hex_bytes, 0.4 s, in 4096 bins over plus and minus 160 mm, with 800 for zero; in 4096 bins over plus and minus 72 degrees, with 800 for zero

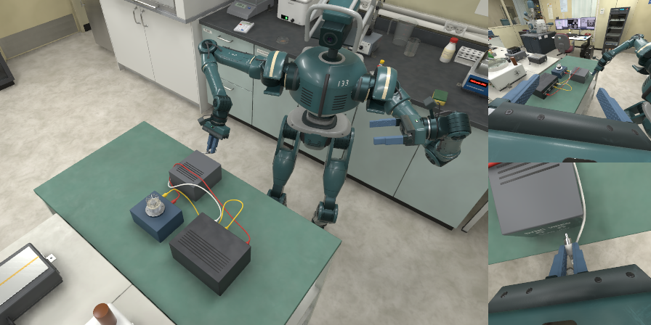R -135 1012 1070, -26 91 -32, -78 1 63, 12. L 386 646 760, -96 24 15, 22 27 94, 110. Base. Camera 1085, 0 71 70, 100 -1 0

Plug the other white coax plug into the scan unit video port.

7767A88D580B8167EBFF0800800800800800800000800800800
